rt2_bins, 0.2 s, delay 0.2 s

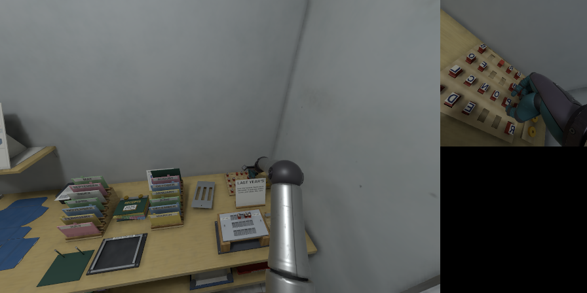R 744 -119 50, -9 -1 -100, 99 8 -9, 13, tips 15 27 124, 15 67 125, 7 43 74, -10 40 66, -21 40 59. Base. Camera 33 146 785, 84 -6 -54, -7 -100 0

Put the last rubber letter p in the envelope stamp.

0 127 127 121 128 128 128 220 128 128 128 128 128 128 128 128 128 128 128 128 128 128 128 128 128 128
